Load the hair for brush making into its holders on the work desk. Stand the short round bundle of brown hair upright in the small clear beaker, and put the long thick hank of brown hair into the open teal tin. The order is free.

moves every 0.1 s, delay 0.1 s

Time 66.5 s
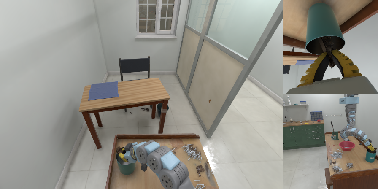C539 R475672338440574532453500412003e543641272

R501514500
R501510500
R501505500
hold
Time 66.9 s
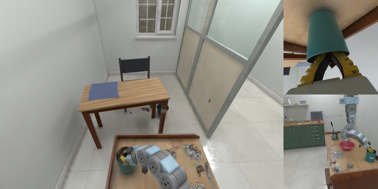C539 R475678338440573532453500412003e542645270

hold
hold
R500501500500500500532
hold
hold
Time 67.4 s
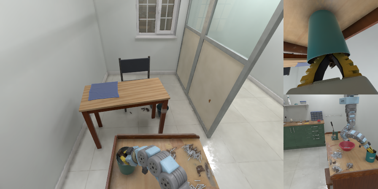C539 R476679338440573532453500412009e542645270

hold
hold
hold
R500497499
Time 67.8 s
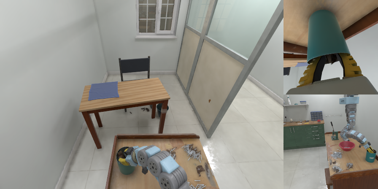C539 R476679338440573532453500412033e542645270

R501493499
R504486498500500499506
R507476497499500498500
R511469495498499497518e507483509
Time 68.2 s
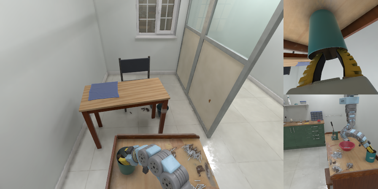C539 R477674337441574532453500412040e544643270

R516468493496499493500e507478513
R518472491494500490514
R516476492494500490500
R513483494495500492504
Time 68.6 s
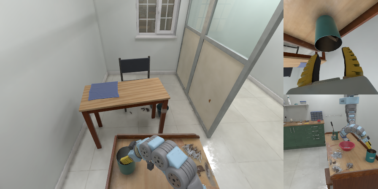C539 R484661334450582528453501412067e547633274

R508489496496500495500e503483508
R504493498e501487503
R502498499499499499500
hold
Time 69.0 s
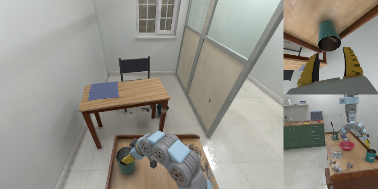C539 R487657332455586524453500412071e548626277

hold
hold
hold
hold
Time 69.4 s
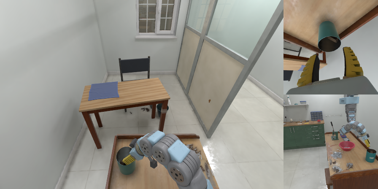C539 R487657332456586524453500412071e548625277

hold
hold
hold
hold
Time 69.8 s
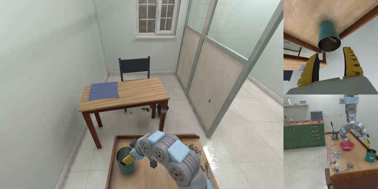C539 R487657332456586524453500412071e548625277

done
